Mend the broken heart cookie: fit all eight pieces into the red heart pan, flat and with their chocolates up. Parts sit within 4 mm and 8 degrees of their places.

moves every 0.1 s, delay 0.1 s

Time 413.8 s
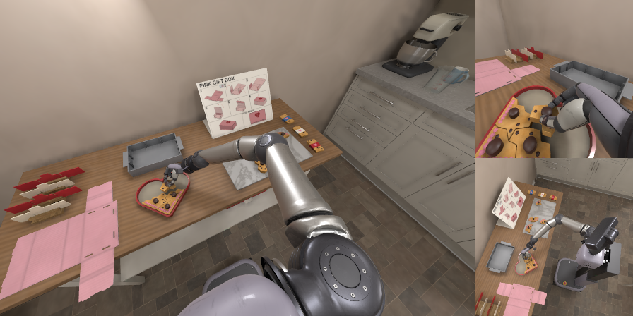C552 R424652336453570446425500566009t513524605i513553606m505537557r492535551e521583323

R500510499
R500508499
R500507499
R500507498
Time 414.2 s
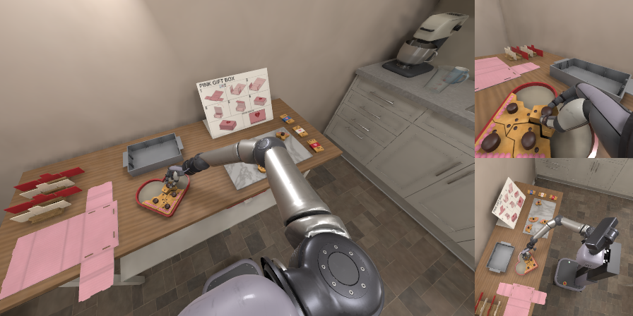C552 R424655336454570446424500565009t513524605i513553606m505537557r492535551e521586322

R500507497
R500506497500499500500
R500505497
R500504497
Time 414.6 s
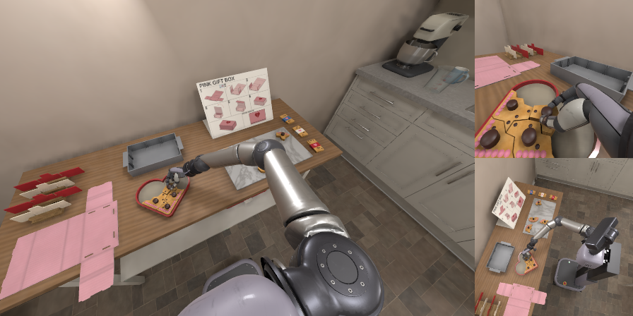C552 R424657336454570446424500565009t513524605i513553606m505537557r492535551e521588322

hold
R500501498
hold
R500500499
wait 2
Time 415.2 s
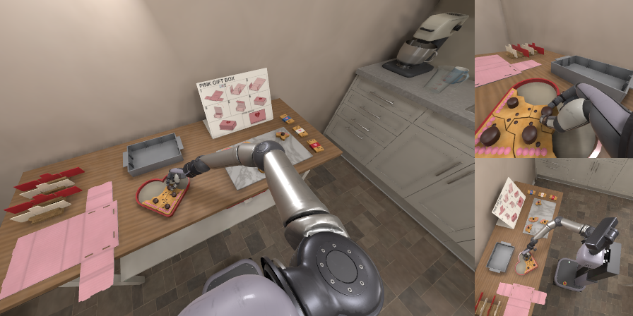C552 R424658335454570446424500565009t513524605i513553606m505537557r492535551e520589322

hold
Rt500503499i500497499
R500500499t500499500i500499500
Rt500498500i500502500
Rt500497500i500503500
Rt500496500i500504500
R499498499t500493500i500508500m500500501r500500501
R499494499t499494500i499508500m500500502r500499503
R499490499t499497499i499507499m500501503r500499504
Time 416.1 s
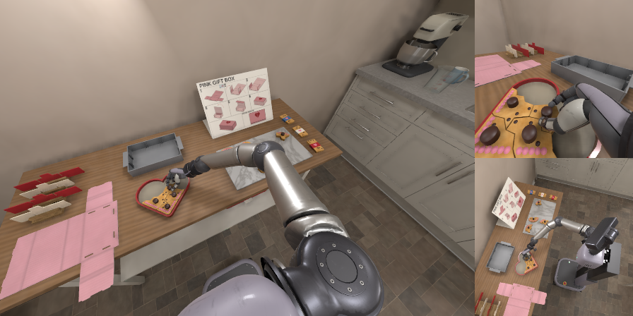C552 R424659336454570446424500565016t513519605i513557606m505537557r492535551e520589322

R500484499t500501500i500501500m500500504
R501480500t500499500i500502500
R508477503500504500500i500501500m500499502r500500501
R518476507500509500500
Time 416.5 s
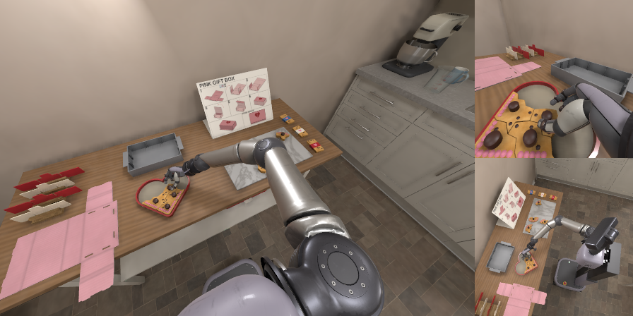C552 R424655335454570446424500565022t513516605i513563606m505537561r492534555e521586323

R533478513500515500500m500500501
R547481520500519500500
R559485525500523500500
R566488529500526500500
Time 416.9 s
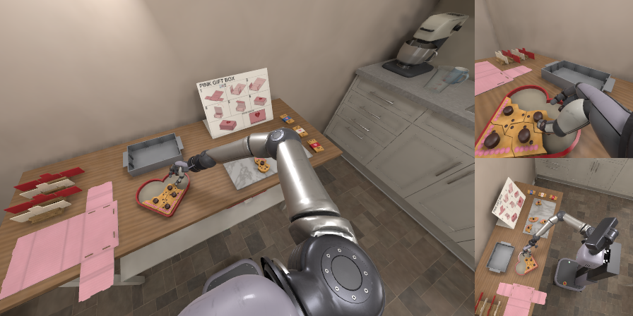C552 R432648340447570452433500574023t513515605i513564605m505537562r492534555e531579324

R570491530500527500500
R571493531500528500500
R571495531500527500500
R571496531500528500500e555500478
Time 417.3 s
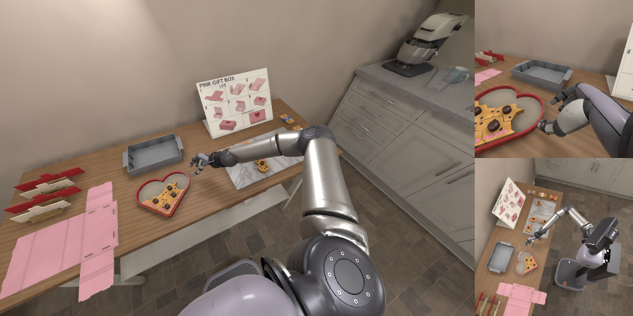C552 R453645350436570470457500590023t513515605i513564605m505537562r492534555e551575322

R571497531500528499500e551502476
R571498531500528499500e546503475
R571499531500528499500e540503475
R571499531500527500500
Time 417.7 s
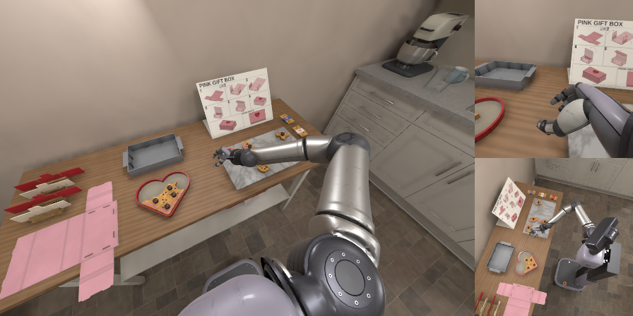C552 R473644360430570488483500599023t513515605i513564605m505537562r492534555e567575315

R571499531500527500500
R570500531500528500500
R570500531500528499500
R569500531500528499500
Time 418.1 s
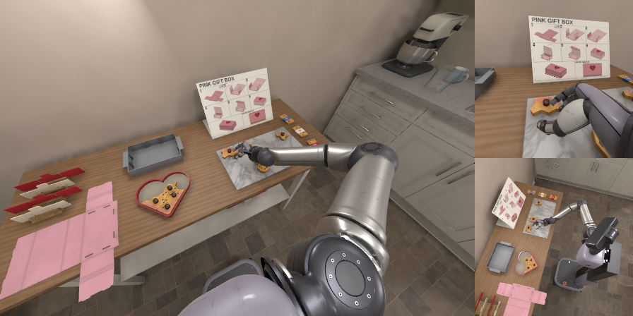C552 R498644372430570512516500599023t513515605i513564605m505537562r492534555e578576307

R570500532500528499500
R569500532501528500500
R569501532500528500500
R569501532500528500500
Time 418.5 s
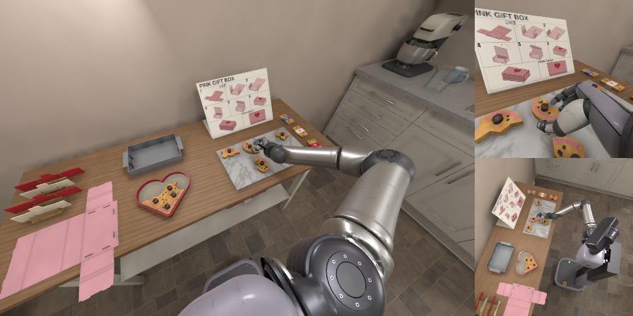C552 R520644383437571532546500589023t513515605i513564605m505537562r492534555e583576302

R569501532500528500500
R569501532500529499500
R568501532500529499500
R568502533500529499500e488504511
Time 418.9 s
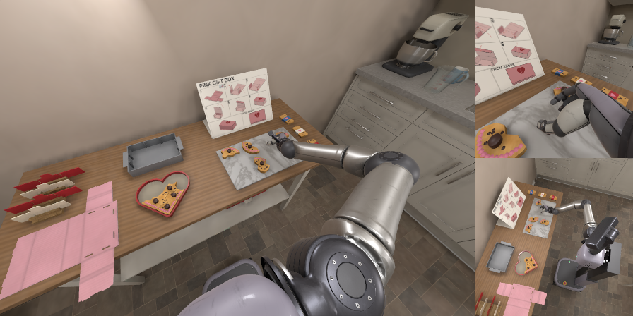C552 R540645392447571547567501574023t513515605i513564605m505537562r492534555e584576301

R568502533501528499500
R566503532501527500500
R559503528501525500500
R549502524500521500500
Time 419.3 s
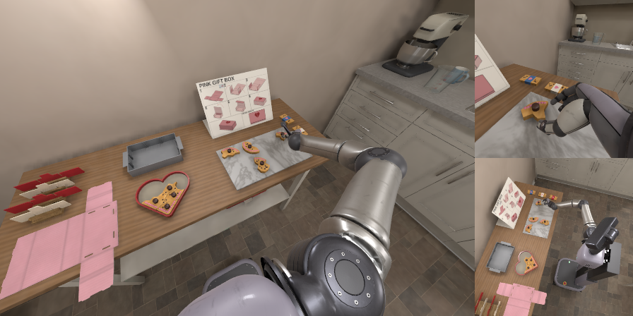C552 R565646405467571562589500546023t513515605i513564605m505537562r492534555e579577305

R535501517500515499500
R523500511500510499500
R512499506
R506499502500503500500
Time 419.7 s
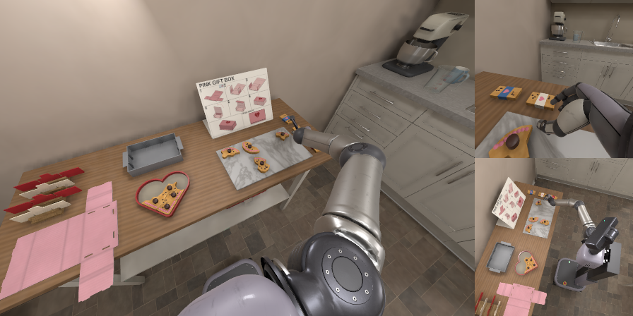C552 R579647412480571568596500529023t513515605i513564605m505537562r492534555e573579310

hold
hold
hold
hold
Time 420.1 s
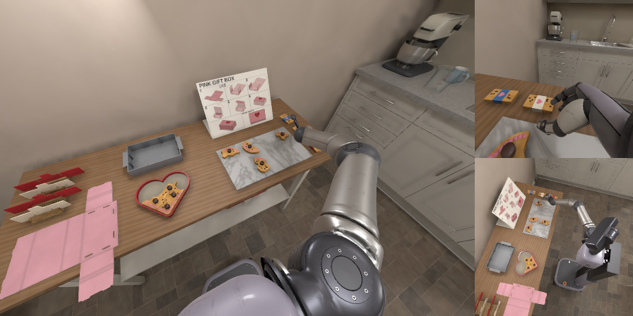C552 R581647413481571568597500526023t513515605i513564605m505537562r492534555e572580311

R499499499
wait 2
R489500502
R478502506
R464506510
R455511513
R457516512
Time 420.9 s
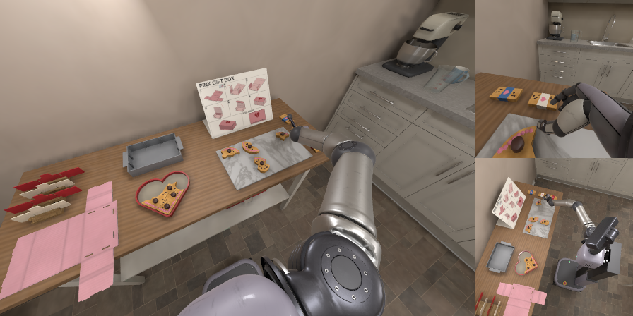C552 R577647414481571568597500526023t513515605i513564605m505537562r492534555e569580313

R465520510t500503500i500496500
R478520505t500504500
R489517502t500503500i500497500
R496512500t500504499i500497499
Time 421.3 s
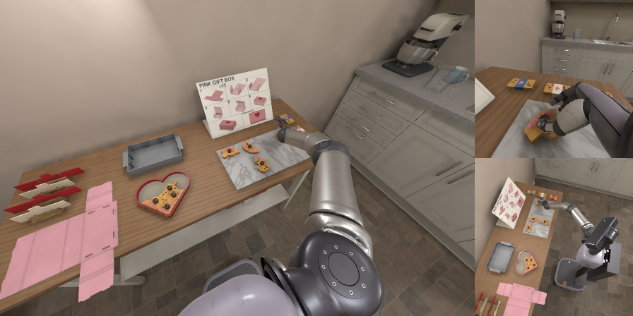C552 R565654418481571568597500526020t513517605i513562605m505537562r492534555e559585318

R499508499501500499500t500506499i501494499m500500498r500500498
R499505499t500504500i500496500m500499500r500499500
R499503499m500500501r500500501
R499501499t499502501i499498501m500500501
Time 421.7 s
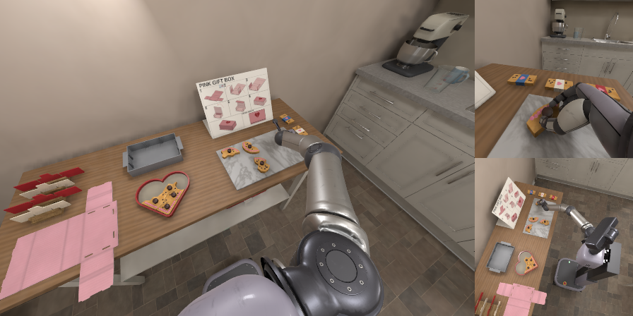C552 R563657418482571568597500526012t513522604i513557605m505537561r492534554e556588319

Rt500504500i500496500
Rt499504500i500495500
Rt499500500i500494500
Rt499504499i500496499
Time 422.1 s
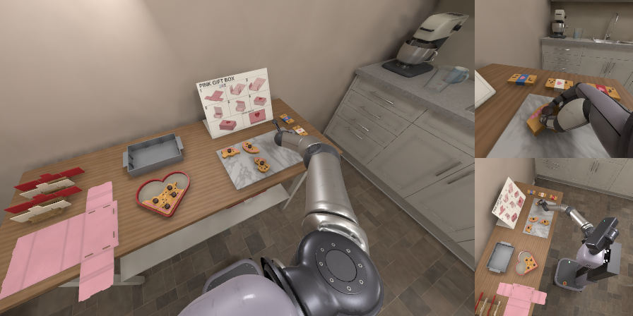C552 R563658418482570569597499526009t514524605i513554606m505537562r492534556e556588319

Rt500509498i501493498m500500498r500500498
R499498499t500510497i501493497m500500497
R499494499t500510498i501492498r500500497
R500488499m500500497
R500481499t500506499i501494499r500500498
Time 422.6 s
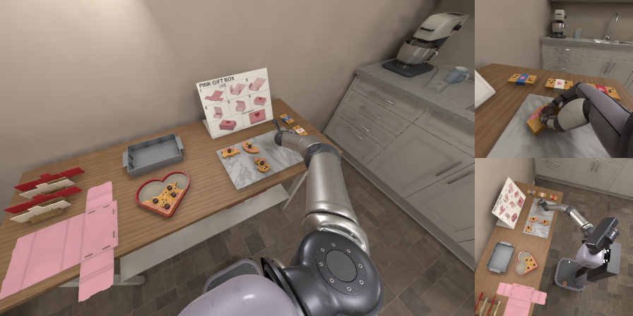C552 R563657418482571568597499526008t513525605i513554606m506537560r492534553e556588318

R500476499t500505499i501495499m500500497r500500498
R499475499
R499478499m500500499r500501499
R499484499
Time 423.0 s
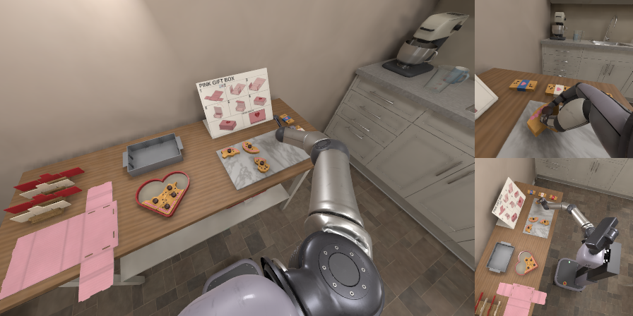C552 R563651418482571569597499526008t513525605i513554606m506537556r492534551e559584318

R500489499
hold
hold
hold
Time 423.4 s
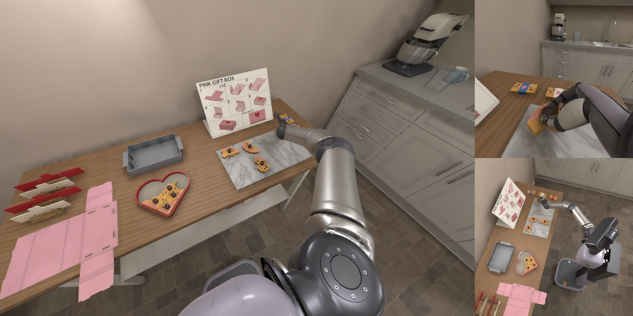C552 R564647418482571569597499526008t513525605i513554606m506537557r492535551e561581318

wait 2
R490498494500498500500
R481497489500496500500
R467496482500492500500e515491492
R456494476500489500500e516491493
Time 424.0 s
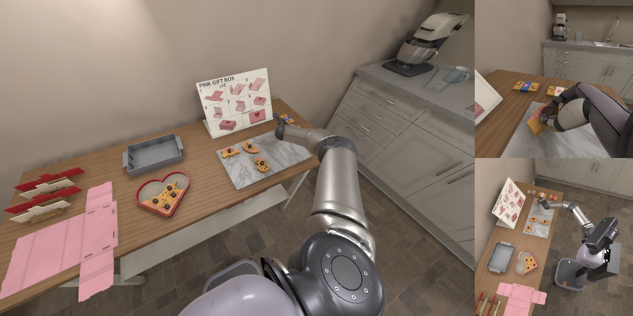C552 R560647417480571568596499528008t513525605i513554606m506537557r492535551e562580317

R444494471500486500500e516492492
R437493467500484500500t501505498m500500501
R432494465500483501500
R430494464500483501500t502507498i501493498
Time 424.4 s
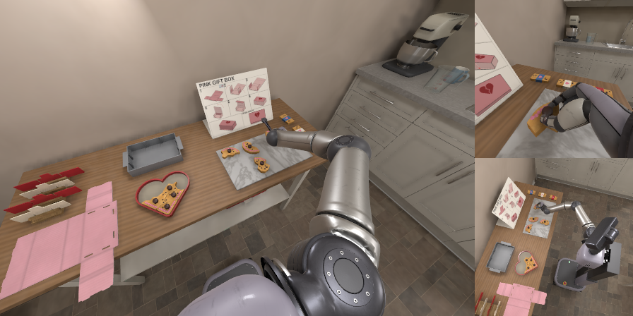C552 R543646408471571564591499542008t513525605i513554606m506537557r492535551e566577315

R430496464500483501500m500500499r500500499
R430496464500482500500t501506499
R430497464500482500500t500505499i500495498
R430497464500482500500e488499507
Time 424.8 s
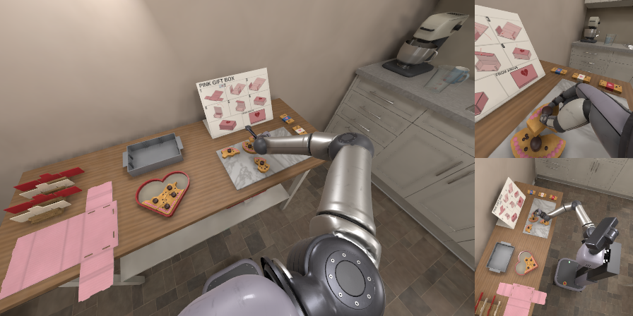C552 R521645397459571557581500559008t514525605i513553606m506537556r492535550e567575315

R430497464500482500500r500500501e484500509
R430498464500482500500t501506499m500500501e481501510
R429498464500482500500e476500512
R430499464500483501500e473501512
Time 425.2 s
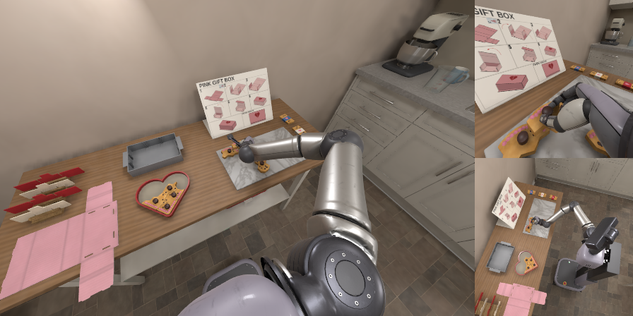C552 R498644385448571548568500573008t514525605i513554605m506537557r492535551e562575317

R429499464500483501500e469501512
R430499464500482501500e467502512
R430499464500482500500e463502511
R430500464500482500500
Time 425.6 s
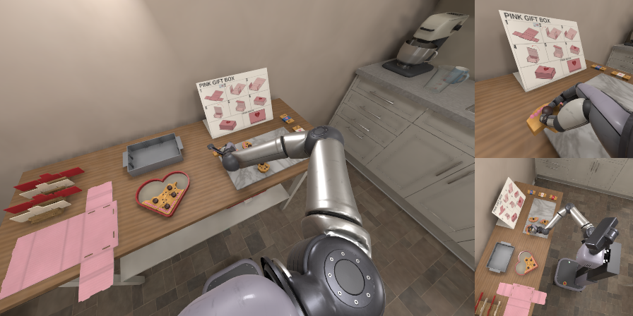C552 R476644374440570538553500585008t514525605i513554605m506537557r492535551e552575321

R429500464500483500500
R429501464500483500500e457506505
R429501464500482500500
R430502464500482500500
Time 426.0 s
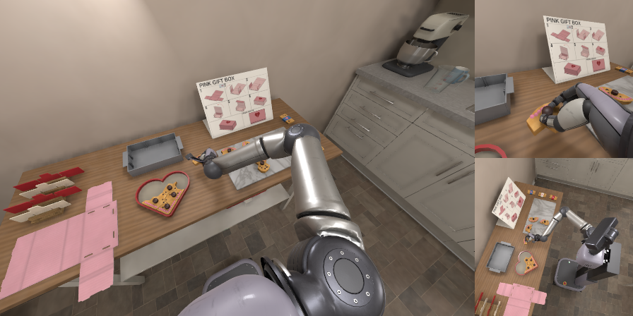C552 R454644363434571526536500593008t514525605i513554605m506537557r492535551e539576324

R430503464500482501500
R431505465500483501500
R438507469500485501500
R449508473500487500500
